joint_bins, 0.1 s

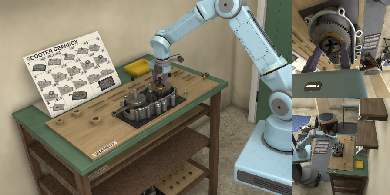R joints 22 38 26 93 -37 62 -80, 603 -54 121, 1 -1 -100, -96 27 -1, 53. Torso joints 491. Camera -102 1148 847, 48 -72 -50, -85 -52 -8

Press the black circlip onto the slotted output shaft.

128 129 128 129 128 126 129 160 128
